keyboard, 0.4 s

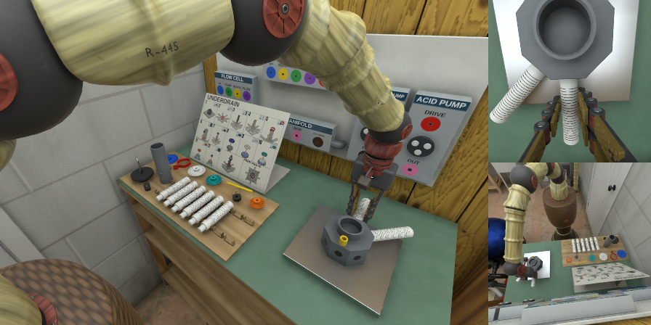R 317 504 470, 2 100 1, -77 1 63, 26. Base. Camera 571, -2 56 83, 100 3 0

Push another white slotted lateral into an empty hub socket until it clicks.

> d1 w1 z15
